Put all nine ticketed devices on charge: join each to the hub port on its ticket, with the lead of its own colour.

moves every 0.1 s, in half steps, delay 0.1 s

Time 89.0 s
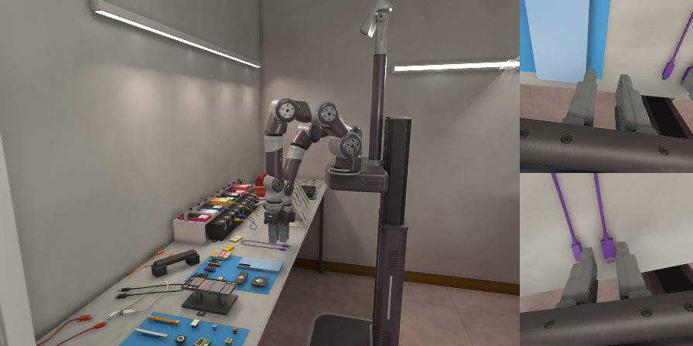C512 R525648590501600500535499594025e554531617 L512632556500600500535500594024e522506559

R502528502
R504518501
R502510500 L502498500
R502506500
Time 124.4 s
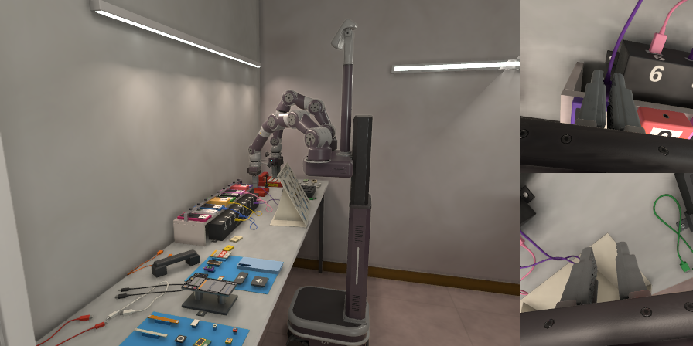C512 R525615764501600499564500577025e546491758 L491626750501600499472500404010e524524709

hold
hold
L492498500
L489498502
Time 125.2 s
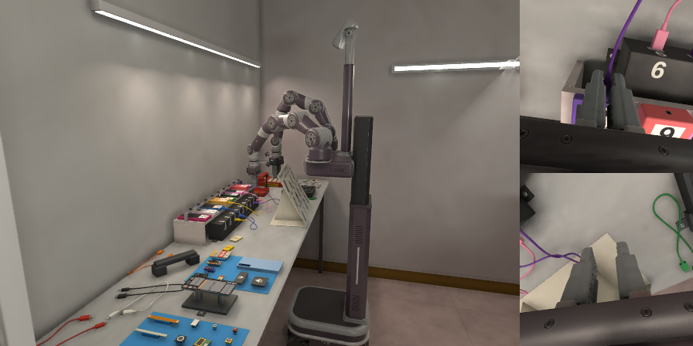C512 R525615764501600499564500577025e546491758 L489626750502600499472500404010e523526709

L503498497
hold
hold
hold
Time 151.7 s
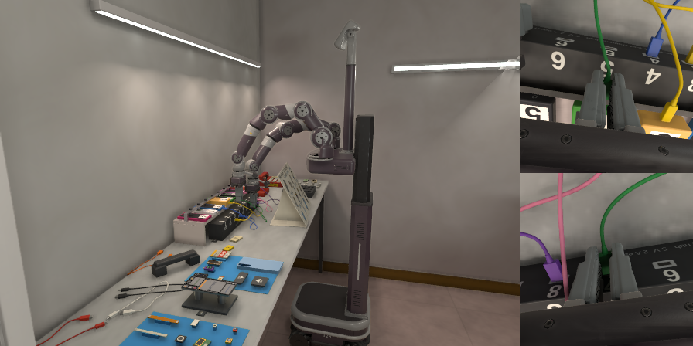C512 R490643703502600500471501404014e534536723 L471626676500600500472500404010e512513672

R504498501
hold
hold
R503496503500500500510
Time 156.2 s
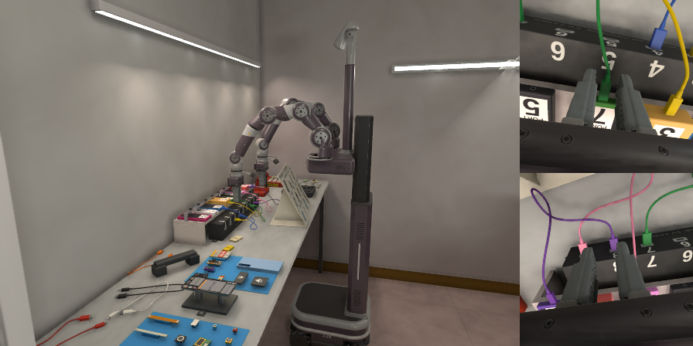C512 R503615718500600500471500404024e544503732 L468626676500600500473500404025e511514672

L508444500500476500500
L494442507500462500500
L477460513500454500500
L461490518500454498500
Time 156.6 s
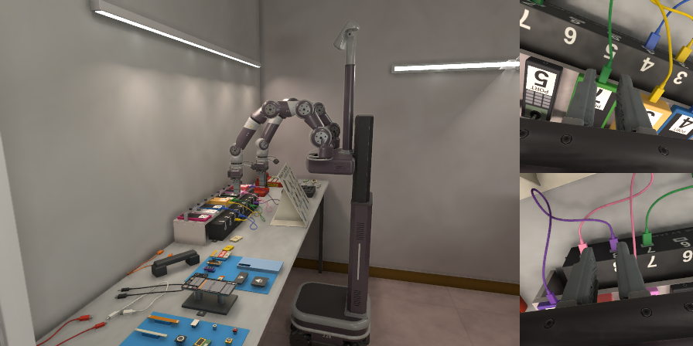C512 R503615718500600500471500404024e544503732 L467615677500600500494500400025e514506672

L459506520500462498500
L468502516500474500500
R504498501 L484494509500484502500
L497494503
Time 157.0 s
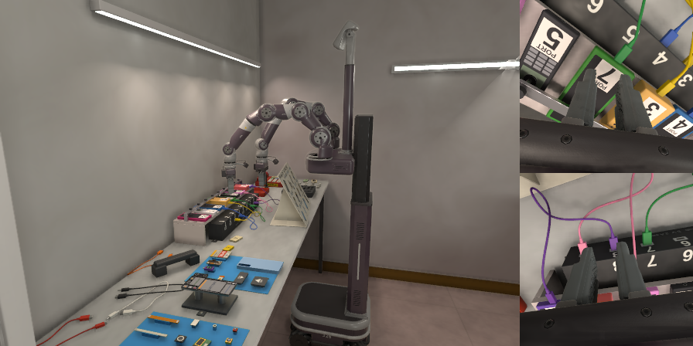C512 R502615718500600500471500404024e544503732 L459615680501600500519500402025e510511674

hold
hold
hold
B500501500
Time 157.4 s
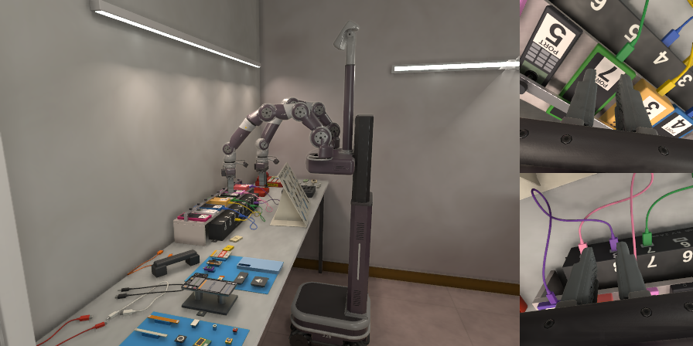C512 R503615718500600500471500404024e544503732 L459615680500600500521500402025e510511674

B500505500
B500510500
L502498498 B500515500
B500521501
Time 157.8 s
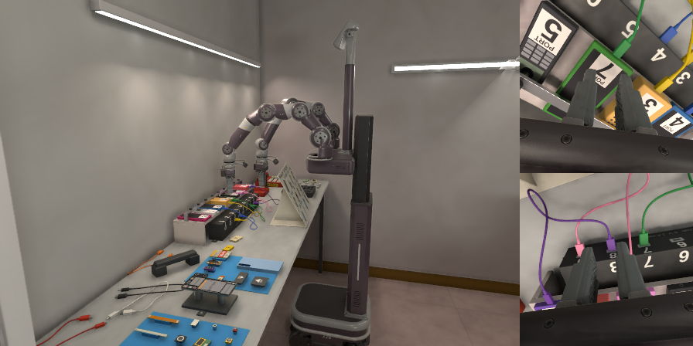C512 R502615715500600500471500404024e543503730 L458614678500600500521500402025e510511672

B500526501
B499531501
B499535501
B500540501
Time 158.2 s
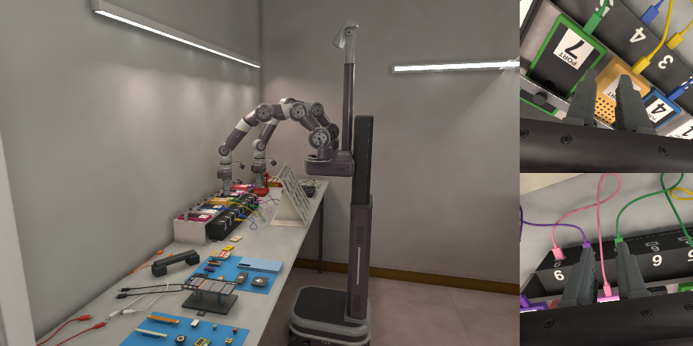C512 R498615703500600500471500404024e540503720 L455615666500600500521500402025e506511661

B500544501
B499548501
B499551501
B499555501
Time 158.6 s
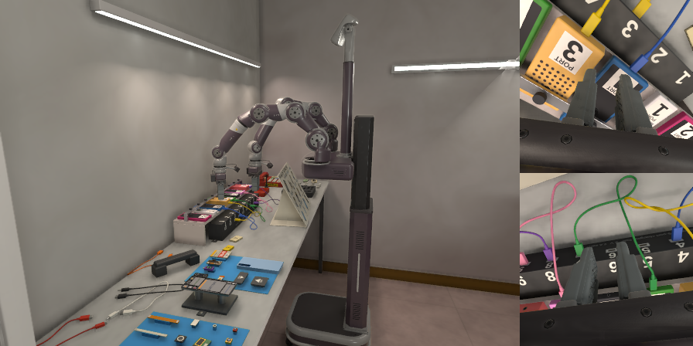C512 R492615684500600500472500404024e534503701 L449615647500600500521500402025e501511643

B499558502
B499561502
B500564502
B500566501
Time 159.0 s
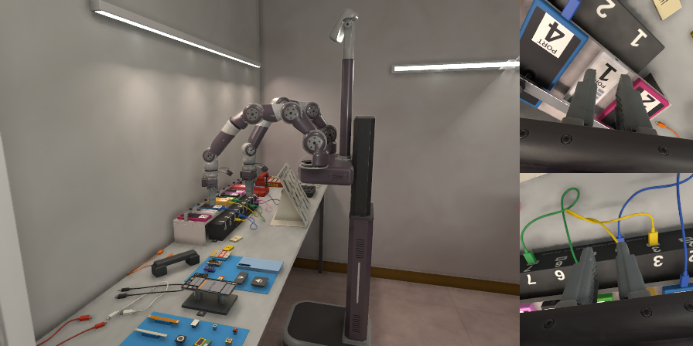C512 R485615659500600500472500404024e527503677 L442615621500600500522500402025e494511618

B499567501
B499568502
B499570502
B499570502
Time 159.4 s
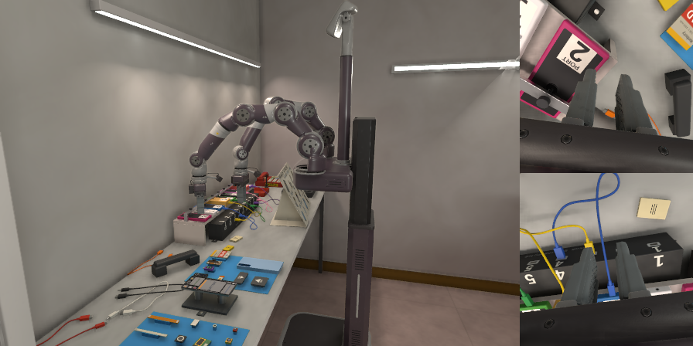C512 R476615630500600500473500404024e518503649 L433615592500600500522500403025e485511590

B499570502
B499570502
B499569502
B499568501
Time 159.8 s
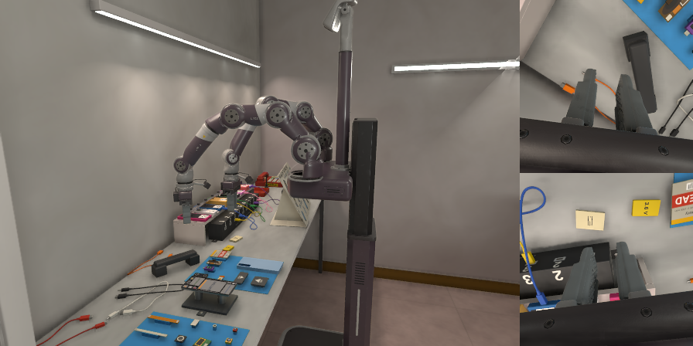C512 R467615599500600500473500404024e509503619 L425615561500600500523500403025e477511560

B499566501
B499565502
B500563502
B500560501
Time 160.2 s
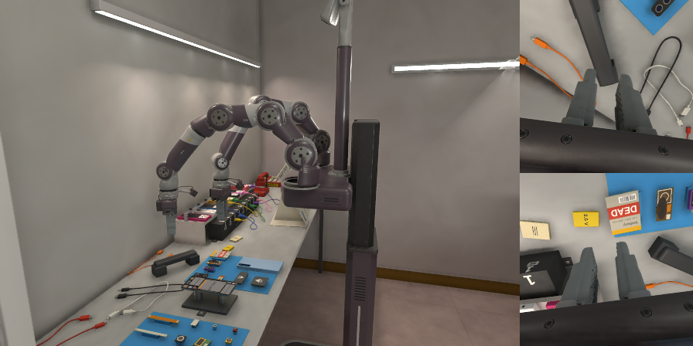C512 R459615571500600500474500404024e501503590 L417615533500600500523500403025e469511531

B499557501
B499553502
B499549502
B500546501
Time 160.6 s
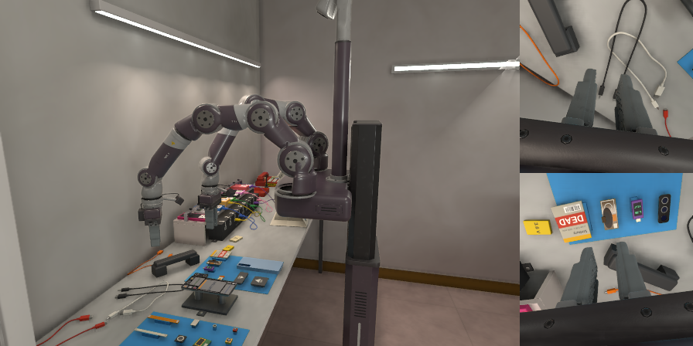C512 R453615547500600500474500403024e494503566 L410615508500600501524500403025e462511507

B500542501
B500537501
B499533501
B499528500
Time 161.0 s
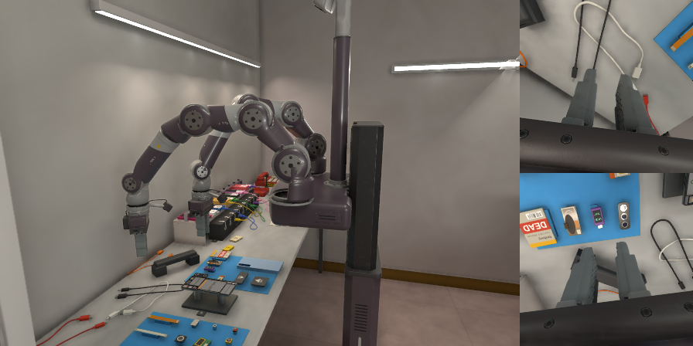C512 R448615530500600500474500403024e489503548 L405615491500600501524500403025e457511488

B500523500
B500518501
B500513501
B500507500
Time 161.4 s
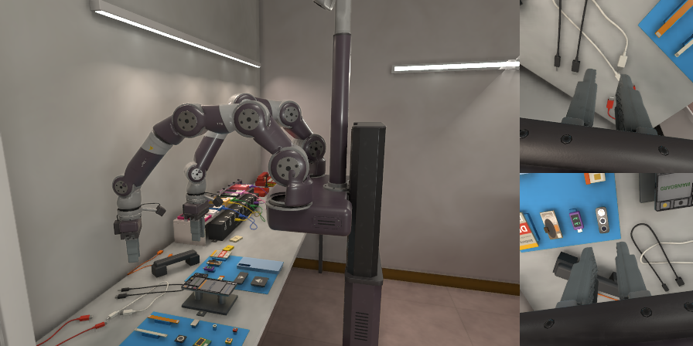C512 R445615520500600500475500403024e486503537 L403615482500600500524500403025e455511478

hold
hold
hold
hold
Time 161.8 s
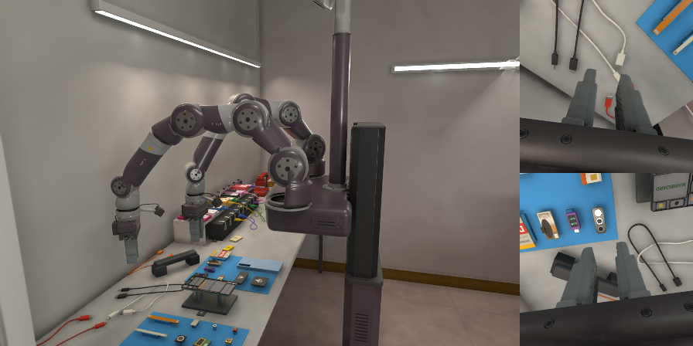C512 R445615520500600500475500403024e485503536 L403615481500600500524500403025e454510476

hold
R499500514500502500500 L485520511
R496500530500506500500 L470542524500502500500
R493500531 L455560535500504500500
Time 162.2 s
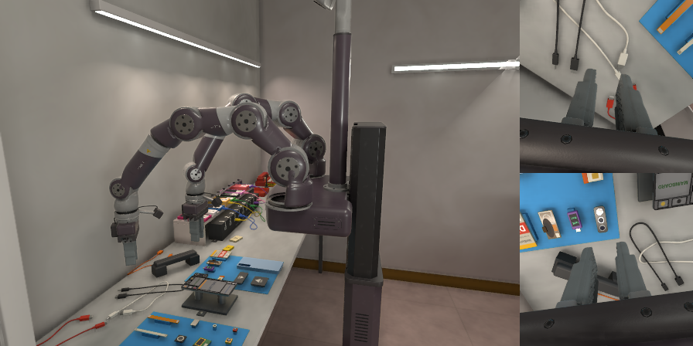C512 R445615521500600500473500404024e485503536 L400618482500600500524500403025e453513477

R495498523500504500500 L448570540
R499498512 L451570538500504502500
R501498504 L456562533
R502498502 L468544526
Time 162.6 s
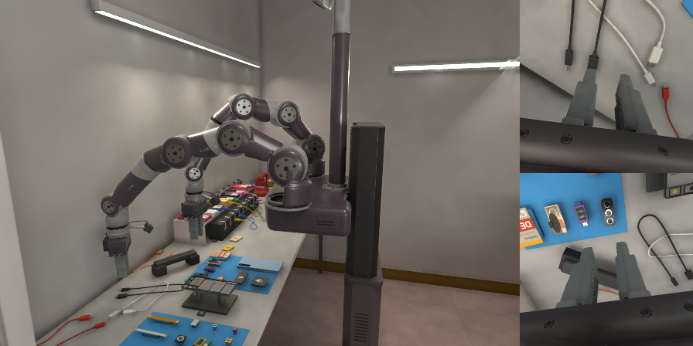C512 R443615525501600500471500404024e484503539 L389632490501600500521500402025e445532481

R500498502e496502501 L480528518502502502500e488552510
Re496502501 L489514512e491524504
Le497510503
hold
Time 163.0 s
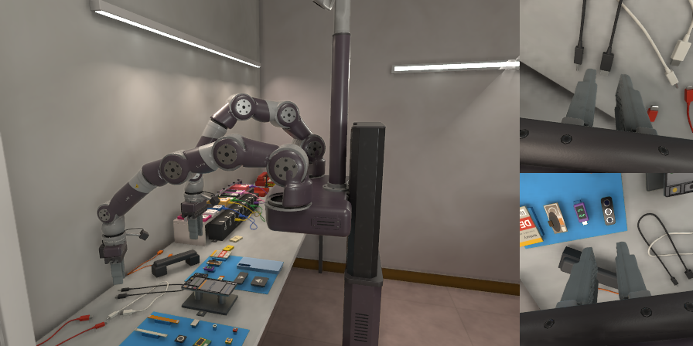C512 R443615526500600500471500404024e484503539 L385638493501600500520500402025e443544483

hold
hold
hold
L510520500
L516542499500502500500
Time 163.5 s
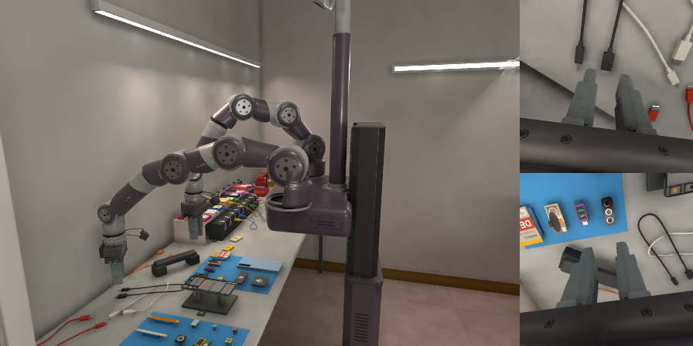C512 R443615526500600500471500404024e484503539 L385638493500600501520500402025e443544483

L516550501500504500500
L510546502
L506536501
L504526501
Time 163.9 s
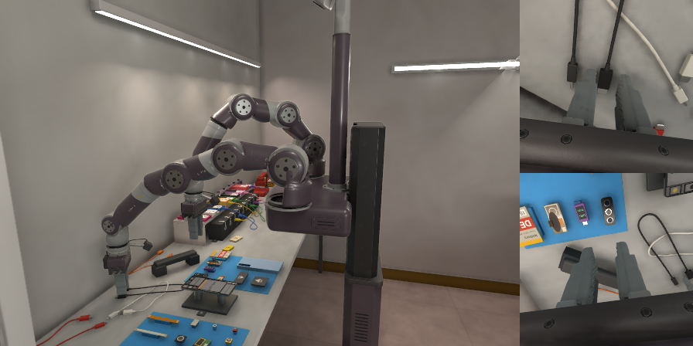C512 R443615526500600500471500404024e484503539 L387649493501600501519500402025e443552483

L502518500
L502510500
hold
hold
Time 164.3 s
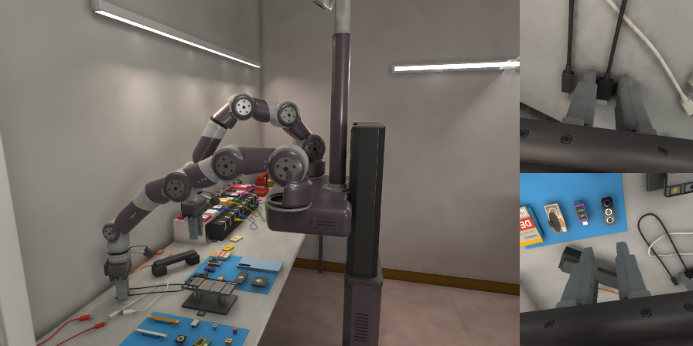C512 R443615526500600500471500404024e484503539 L387653493500600501519500402025e444557483

hold
L504502501500500500475
R502498500
hold
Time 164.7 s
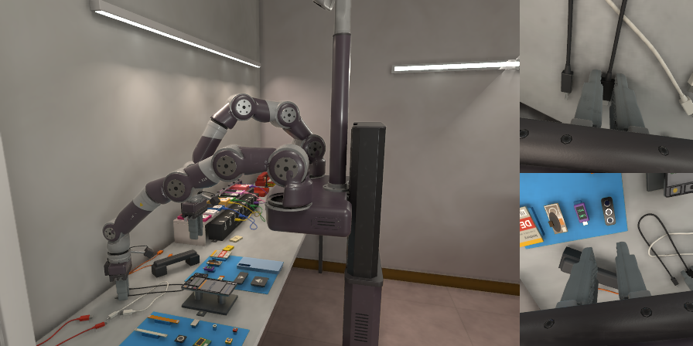C512 R443615525500600500471500404024e484503539 L387653493500600500519500402015e444557483

hold
R506500510500502500500 L504486501
R512502521500504500500 L504458501
R519504535500508502500 L510428502
R526508549500512502500 L523410505
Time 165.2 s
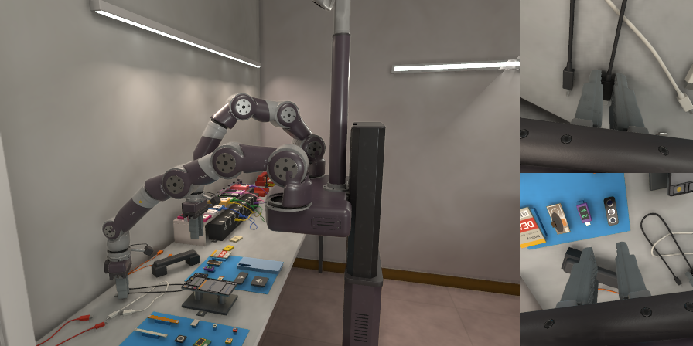C512 R444615527501600500470500405024e484502540 L387650493500600501519501402014e443552483

R530510558500516500500 L536402506
R530510560500516500500 L541402507498500500500
R530510562500516500500 L543404507500500500500
R530512562500516500500 L543404507500500500500
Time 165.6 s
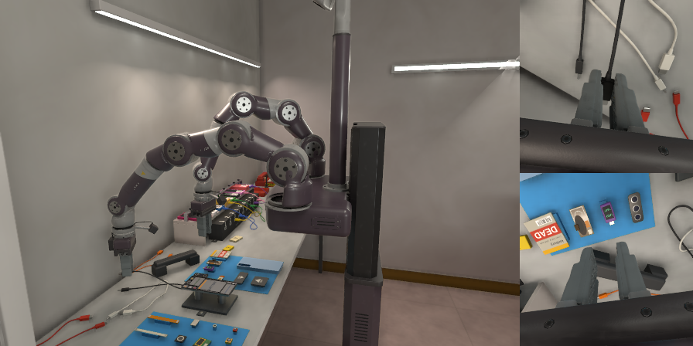C512 R449618539500600500459500409024e485500547 L393630494499600500519501402014e446528484

R530512562502514500500 L543404507500502502500
R530510562502514500500 L539402508502506502500
R532510562500516500500 L533400507501508504500
R530512560500516500500 L527400506501510506500
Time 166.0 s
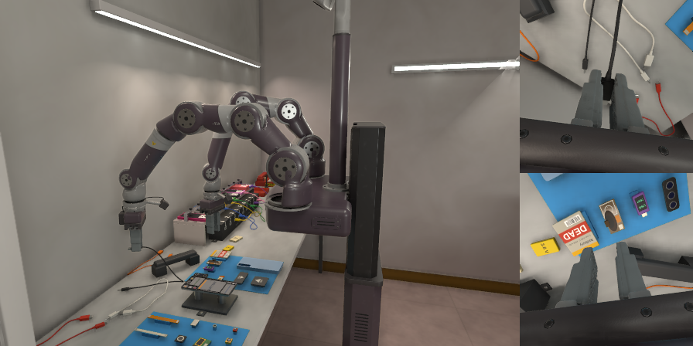C512 R455620552500600500449500414024e485500555 L402610496496600501517502401014e455507484

R530512560502516500500 L523398505500514508500
R532512560502516500500 L518398504502518511500
R528510559500514500500 L516398503501518513500
R527510557500514500500 L514396503501518515500
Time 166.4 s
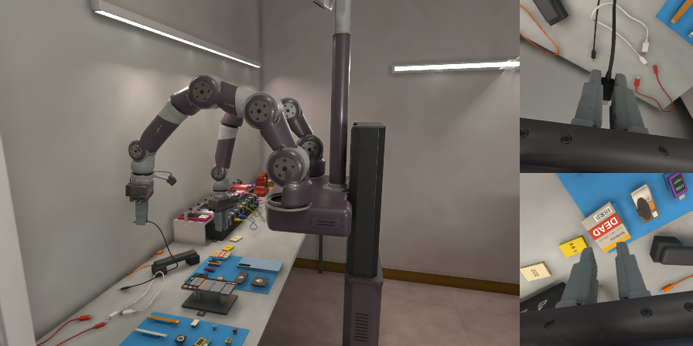C512 R462623566500600499439499421024e486500564 L406588497489599503506504400014e467490482

R524508550502514500500 L511394505501520516500
R520506541502510500500 L511394505502520519500
R518504532502508498500 L512396503502518521500
R514504521 L512396503500518520500
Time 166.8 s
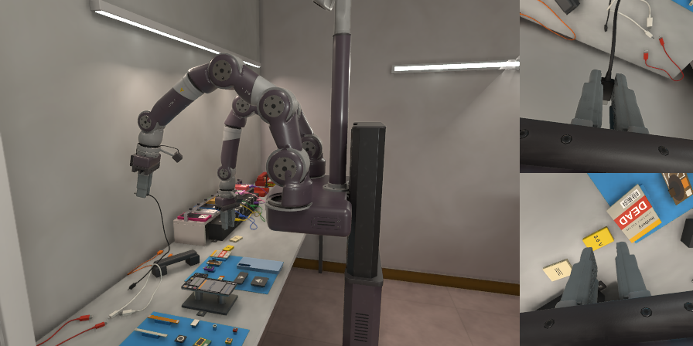C512 R466625577500600499432499427024e487501572 L409566498476597506491504400014e482478479

R508502512500504500500 L510398502500518520500
L509402504498518518500
L509418504499516512500
L508440502498510508500
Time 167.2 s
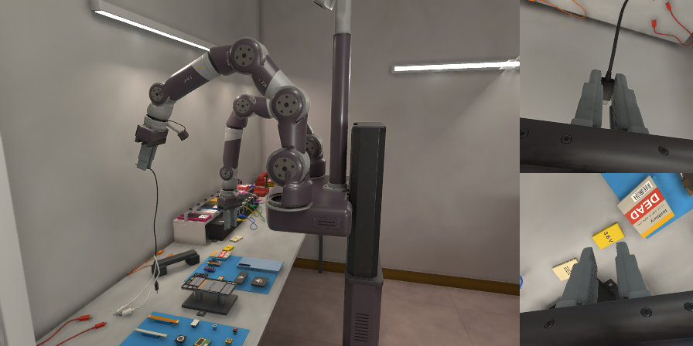C512 R468626580500600499429500429024e487502575 L411545498463592510478501403014e495470476

L506464499499506504500
hold
L502496500
hold
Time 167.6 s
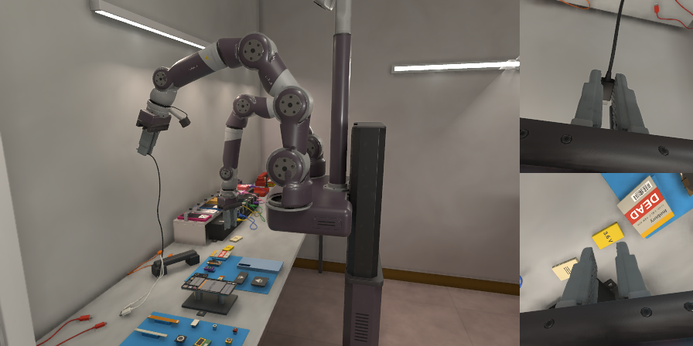C512 R468626580500600500429500429024e487502575 L412536499460591512472500404014e500468475

hold
hold
hold
hold
